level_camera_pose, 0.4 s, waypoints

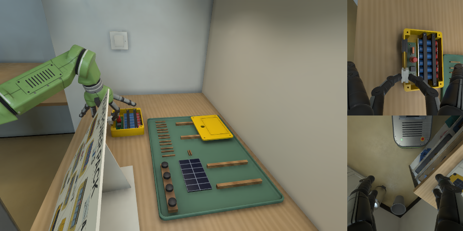R -358 291 -46, 0 100 0, 63 0 78, 126, tips 18 -74 147, 18 74 147, -18 74 147, -18 -74 147. L -236 370 643, 10 92 39, 96 -18 20, 126, tips 18 102 130, 18 -104 128, -18 -13 146, -18 13 146. Base. Camera 1237, 2 49 87, 100 -5 0
R410573238500600500563500578126t500500500i500500500m500500500r500500500 L441593411510592539596482520126t500500500i500500500m500500500r500500500 B500500500

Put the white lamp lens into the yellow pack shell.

R411573239 L441594411510592539596481519125m500519491r500481491
